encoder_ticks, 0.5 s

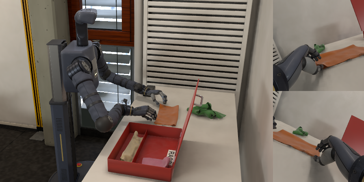R joints 36 37 -90 117 -45 -80 109, 486 -76 834, 68 16 -72, 73 -13 67, 20, tips 15 29 124, 21 64 125, 4 64 125, -13 65 121, -27 66 110. L joints 7 42 -33 104 -6 -7 67, 548 150 831, 49 -54 -68, -77 9 -63, 20, tips 15 -29 124, 21 -64 125, 4 -64 125, -12 -65 122, -28 -67 109. Torso joints 681. Base. Camera 482 -1881 1747, -5 92 -38, 100 6 0
2460,2474,1027,3382,1540,1141,3286,20,15,29,124,21,64,125,4,64,125,-13,65,121,-27,66,110,2123,2529,1668,3235,1985,1967,2810,20,15,-29,124,21,-64,125,4,-64,125,-12,-65,122,-28,-67,109,681,0,0,2048

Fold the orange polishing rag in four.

2447,2474,1023,3401,1527,1124,3276,20,15,29,124,21,64,125,4,64,125,-13,65,121,-28,66,109,2087,2540,1691,3267,1981,1964,2809,20,15,-29,124,21,-64,125,4,-65,125,-12,-65,122,-28,-67,110,681,0,0,2048
